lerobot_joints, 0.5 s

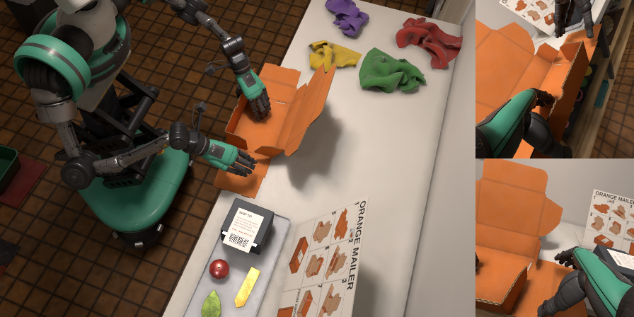R joints 22 26 -17 116 21 -66 44, 559 -134 857, 23 40 -89, 97 -16 17, 95, tips 15 -7 124, 21 103 125, 4 102 125, -13 102 122, -27 98 106. L joints 41 34 -39 109 39 -76 10, 518 97 819, 0 7 -100, -82 57 4, 96, tips 16 8 122, 21 -106 124, 4 -106 125, -12 -107 122, -28 -104 102. Torso joints 213. Base. Camera 819 -864 2073, -18 51 -84, 94 34 0
{"right_j1.pos": 21.8, "right_j2.pos": 25.8, "right_j3.pos": -16.9, "right_j4.pos": 116.0, "right_j5.pos": 21.3, "right_j6.pos": -65.7, "right_j7.pos": 44.5, "right_grip.pos": 98, "right_thumb_x.pos": 14.7, "right_thumb_y.pos": -7.4, "right_thumb_z.pos": 124.2, "right_index_x.pos": 21.0, "right_index_y.pos": 102.6, "right_index_z.pos": 125.3, "right_middle_x.pos": 3.7, "right_middle_y.pos": 101.6, "right_middle_z.pos": 125.4, "right_ring_x.pos": -12.7, "right_ring_y.pos": 102.2, "right_ring_z.pos": 122.0, "right_little_x.pos": -27.5, "right_little_y.pos": 98.0, "right_little_z.pos": 105.6, "left_j1.pos": 41.1, "left_j2.pos": 33.9, "left_j3.pos": -39.4, "left_j4.pos": 109.3, "left_j5.pos": 38.6, "left_j6.pos": -76.2, "left_j7.pos": 9.9, "left_grip.pos": 100, "left_thumb_x.pos": 15.6, "left_thumb_y.pos": 7.8, "left_thumb_z.pos": 122.3, "left_index_x.pos": 20.8, "left_index_y.pos": -106.0, "left_index_z.pos": 124.0, "left_middle_x.pos": 3.9, "left_middle_y.pos": -106.5, "left_middle_z.pos": 125.5, "left_ring_x.pos": -12.5, "left_ring_y.pos": -107.3, "left_ring_z.pos": 122.0, "left_little_x.pos": -28.2, "left_little_y.pos": -104.0, "left_little_z.pos": 102.5, "t1.pos": 213.5, "forward.pos": 0.0, "left.pos": 0.0, "turn_left.pos": 0.0}

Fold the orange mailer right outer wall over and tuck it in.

{"right_j1.pos": 10.6, "right_j2.pos": 22.7, "right_j3.pos": -15.8, "right_j4.pos": 125.5, "right_j5.pos": -7.6, "right_j6.pos": -62.2, "right_j7.pos": 56.4, "right_grip.pos": 100, "right_thumb_x.pos": 15.5, "right_thumb_y.pos": -12.2, "right_thumb_z.pos": 122.6, "right_index_x.pos": 20.9, "right_index_y.pos": 105.7, "right_index_z.pos": 123.7, "right_middle_x.pos": 3.7, "right_middle_y.pos": 106.8, "right_middle_z.pos": 125.2, "right_ring_x.pos": -12.6, "right_ring_y.pos": 106.5, "right_ring_z.pos": 121.8, "right_little_x.pos": -28.5, "right_little_y.pos": 105.0, "right_little_z.pos": 102.6, "left_j1.pos": 42.0, "left_j2.pos": 32.7, "left_j3.pos": -40.7, "left_j4.pos": 106.2, "left_j5.pos": 39.6, "left_j6.pos": -78.0, "left_j7.pos": 9.1, "left_grip.pos": 87, "left_thumb_x.pos": 15.3, "left_thumb_y.pos": 8.1, "left_thumb_z.pos": 122.4, "left_index_x.pos": 20.7, "left_index_y.pos": -106.1, "left_index_z.pos": 123.9, "left_middle_x.pos": 5.8, "left_middle_y.pos": -92.6, "left_middle_z.pos": 128.7, "left_ring_x.pos": -12.5, "left_ring_y.pos": -107.3, "left_ring_z.pos": 122.0, "left_little_x.pos": -28.1, "left_little_y.pos": -104.2, "left_little_z.pos": 102.5, "t1.pos": 212.8, "forward.pos": 0.0, "left.pos": 0.0, "turn_left.pos": 0.0}
